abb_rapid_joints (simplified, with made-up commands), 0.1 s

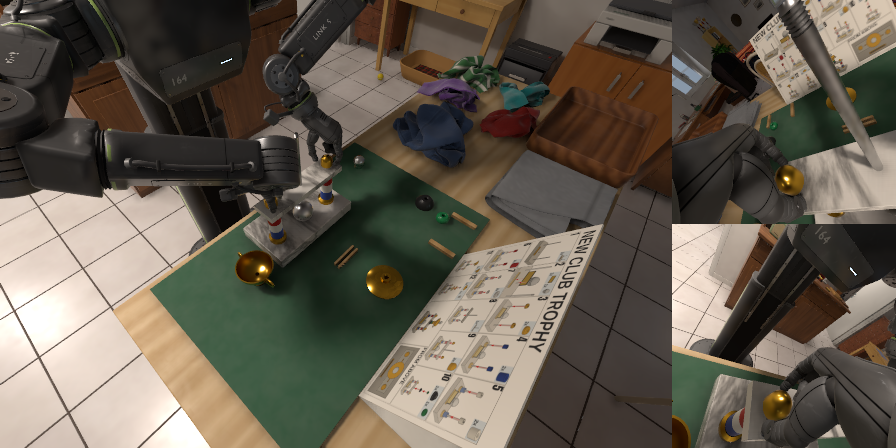R joints 97 33 -112 98 132 -73 -100, 403 -84 179, 0 1 -100, -87 49 1, 22, tips 12 15 104, 12 64 105, 5 37 62, -9 34 55, -18 33 50. L joints 114 18 -128 134 61 -81 145, 401 84 180, 0 -1 -100, -90 -44 1, 22, tips 12 -15 104, 13 -64 105, 5 -37 62, -8 -34 55, -18 -33 50. Torso joints 769. Base. Camera 777 -321 657, -39 47 -79, 74 67 3
T_ROB_R: MoveAbsJ [96.6,33.0,-111.9,98.2,132.1,-73.2,-99.8], v10, fine, tool0;
T_ROB_R: g_MoveTo 22.5;
T_ROB_R: Set_thumb [12.4,15.1,104.2];
T_ROB_R: Set_index [12.2,63.6,105.4];
T_ROB_R: Set_middle [5.3,36.7,62.0];
T_ROB_R: Set_ring [-8.6,33.8,55.2];
T_ROB_R: Set_little [-18.1,33.1,49.6];
T_ROB_L: MoveAbsJ [114.2,18.4,-128.4,133.6,61.0,-80.8,145.1], v10, fine, tool0;
T_ROB_L: g_MoveTo 22.2;
T_ROB_L: Set_thumb [12.4,-15.4,104.2];
T_ROB_L: Set_index [12.9,-63.6,105.3];
T_ROB_L: Set_middle [4.8,-36.7,62.4];
T_ROB_L: Set_ring [-8.0,-34.0,55.2];
T_ROB_L: Set_little [-17.7,-33.2,49.6];
Set_torso [769.1];
Set_base [0.0,0.0,0.0];

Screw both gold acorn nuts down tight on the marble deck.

T_ROB_R: MoveAbsJ [96.5,32.2,-111.9,97.5,131.9,-74.4,-101.1], v40, fine, tool0;
T_ROB_R: g_MoveTo 22.8;
T_ROB_R: Set_thumb [11.9,14.6,104.2];
T_ROB_R: Set_index [12.2,63.9,105.4];
T_ROB_R: Set_middle [5.3,36.6,62.5];
T_ROB_R: Set_ring [-8.6,33.8,54.6];
T_ROB_R: Set_little [-17.9,33.1,49.5];
T_ROB_L: MoveAbsJ [114.9,16.8,-128.8,132.6,63.3,-81.0,146.9], v80, fine, tool0;
T_ROB_L: g_MoveTo 22.6;
T_ROB_L: Set_thumb [12.3,-15.3,104.2];
T_ROB_L: Set_index [12.9,-63.9,105.3];
T_ROB_L: Set_middle [4.8,-36.8,62.7];
T_ROB_L: Set_ring [-8.0,-34.4,55.3];
T_ROB_L: Set_little [-17.5,-33.2,49.7];
Set_base [-0.1,0.1,0.0];
